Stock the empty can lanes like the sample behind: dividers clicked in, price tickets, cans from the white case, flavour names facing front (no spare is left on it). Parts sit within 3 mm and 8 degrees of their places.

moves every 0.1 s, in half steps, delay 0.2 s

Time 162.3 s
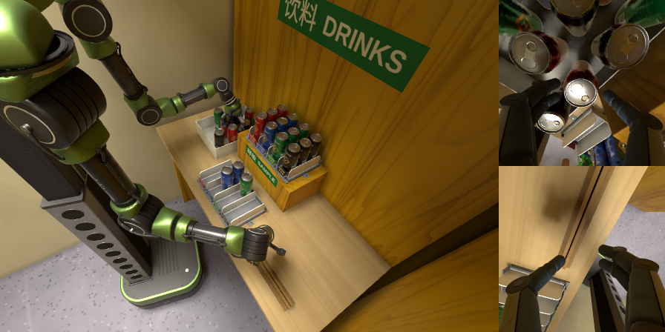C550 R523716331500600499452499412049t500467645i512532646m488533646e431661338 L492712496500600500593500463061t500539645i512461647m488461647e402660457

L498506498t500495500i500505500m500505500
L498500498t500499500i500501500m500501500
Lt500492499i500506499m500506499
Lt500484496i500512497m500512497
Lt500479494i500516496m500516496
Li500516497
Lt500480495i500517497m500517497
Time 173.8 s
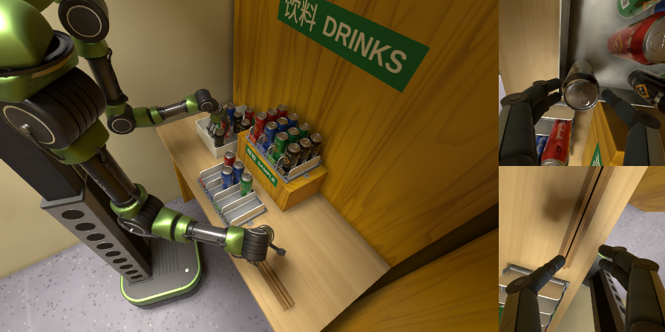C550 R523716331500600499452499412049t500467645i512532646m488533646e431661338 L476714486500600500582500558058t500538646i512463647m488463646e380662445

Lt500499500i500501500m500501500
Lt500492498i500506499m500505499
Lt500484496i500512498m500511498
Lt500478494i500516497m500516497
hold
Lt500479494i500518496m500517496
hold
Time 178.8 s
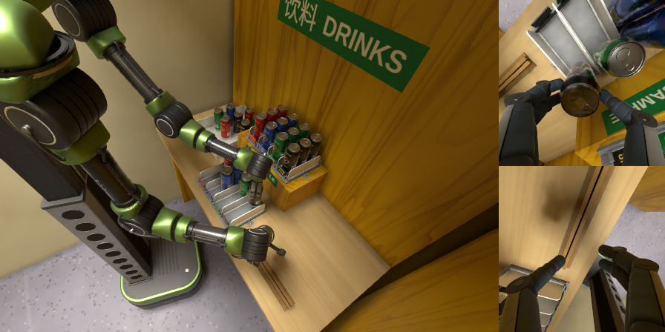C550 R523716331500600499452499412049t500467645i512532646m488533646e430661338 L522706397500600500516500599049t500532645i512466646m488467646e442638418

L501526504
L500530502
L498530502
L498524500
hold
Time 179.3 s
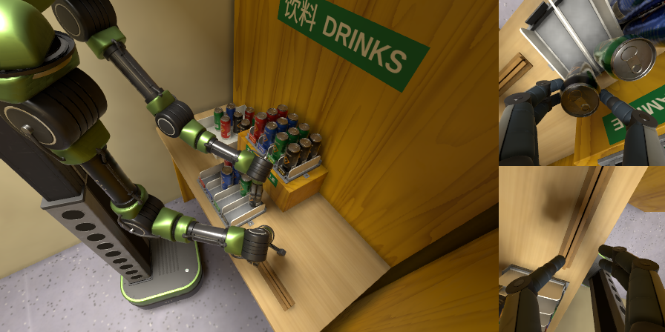C550 R523716331500600499452499412049t500467645i512532646m488533646e431661338 L522711397500600500516500599049t500532645i512466646m488467646e443636418

L496504501
Lt500480495
hold
hold
L496504503t500490498i500509498m500509498
Lt500499500i500500501m500500501
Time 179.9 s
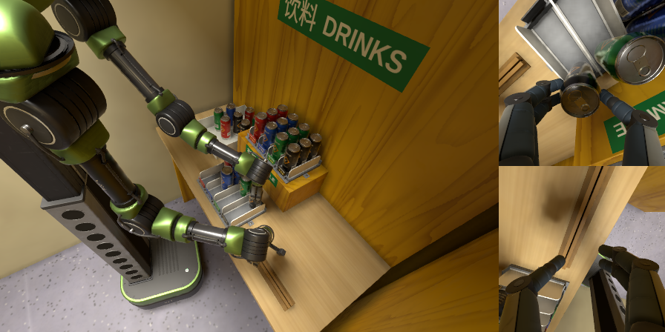C550 R523716331500600499452499412049t500467645i512532646m488533646e431661338 L522714397500600500516500599049t500532645i512466646m488467646e444635417

Lt500501500i500498500m500498500
L496498501t500502500i500497500m500497500
L496476501t500503500i500496500m500496500
L496452501t500508500i500493500m500493500
L493432507t500512500i500492500m500492500
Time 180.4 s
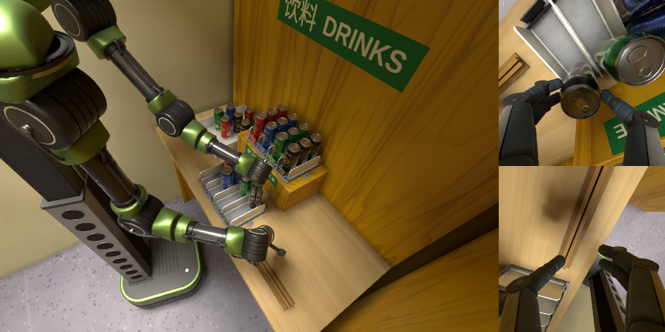C550 R523716331500600499452499412049t500467645i512532646m488533646e431661338 L522714397500600500516500599054t500535645i512464647m488464646e444635417

L491424516t500508500
L483426540
L471438564
L458454595
L446468619
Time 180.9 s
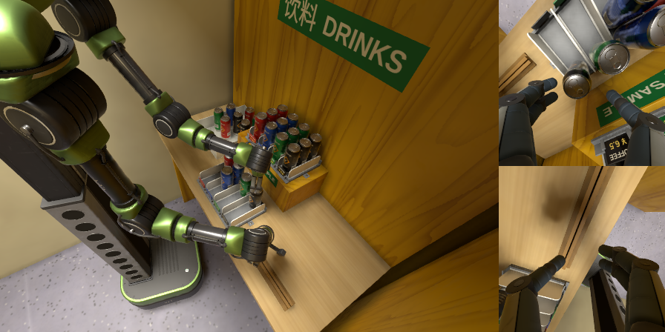C550 R523716331500600499452499412049t500467645i512532646m488533646e431661338 L521700401500600500516500599073t500546645i512456647m488456646e440640420

L439480637
L434490644500502502500
L432496646
L434498646
L436498645
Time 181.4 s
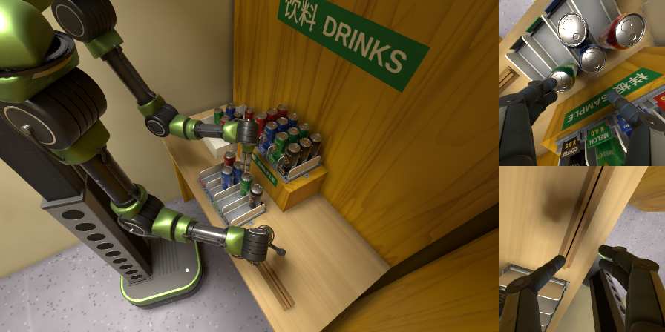C550 R523716331500600499452499412049t500467645i512532646m488533646e431661338 L509695427500600500517500599073t500546645i512456647m488456646e426652433

L439498647
L443500650
L449500651
L460500653502502500500
L468500654
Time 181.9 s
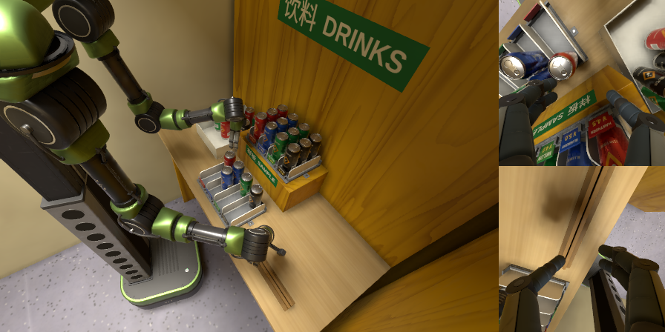C550 R523716331500600500452499412049t500467645i512532646m488533646e431661338 L497695458499600499517501598073t500546645i512456647m488456646e411658445

L479500656
L489498658
L503498658
L513500656
L522506646
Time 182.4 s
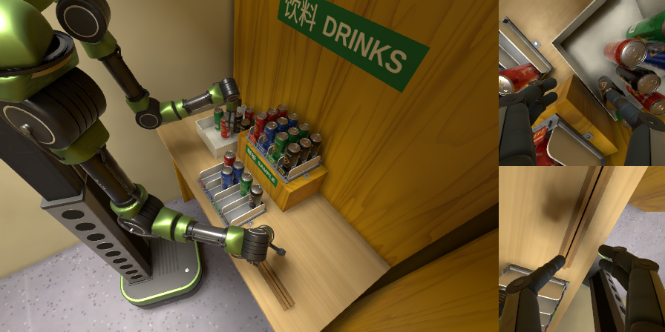C550 R523716331500600499452499412049t500467645i512532646m488533646e431661338 L492695491499600499518501598073t500546645i512456647m488456646e407659452

L523512632502502500500
L521524608
L516534580
L509544549
L504544524
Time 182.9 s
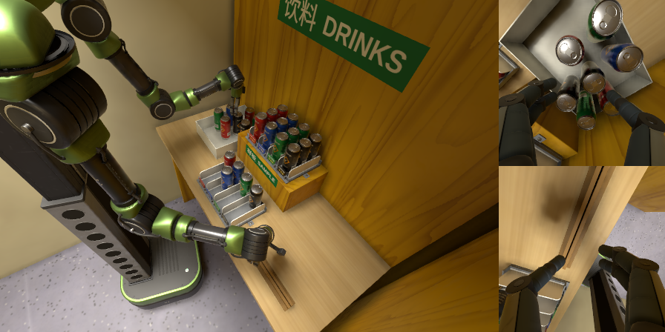C550 R523716331500600499452499412049t500467645i512532646m488533646e431661338 L496698520499600500519501598073t500546645i512456647m488456646e416655463

L501530508
L500516502500500498500
L498504500
hold
hold
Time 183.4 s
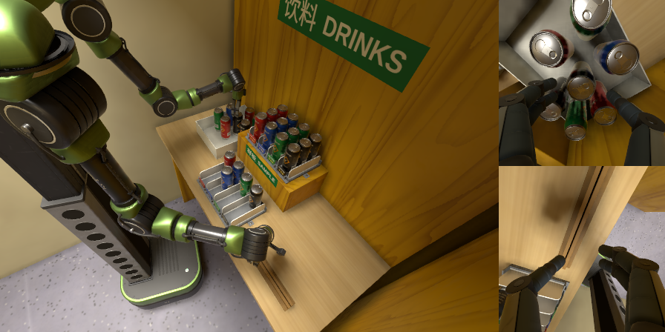C550 R523716331500600499452499412049t500467645i512532646m488533646e431661338 L497705525499600500519500598073t500546645i512456647m488456646e419654465

L498498498
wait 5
L500500498
hold
hold
hold
L504500499502508500500
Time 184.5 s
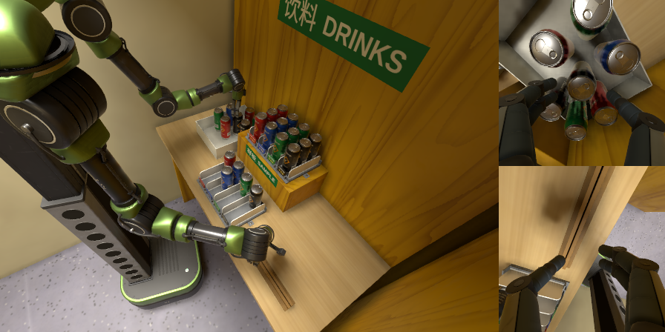C550 R523716331500600499452499412049t500467645i512532646m488533646e431661338 L497705524500600500519501598073t500546645i512456647m488456646e418654465

L508504499502514500500
L508504499502514500500
hold
hold
hold
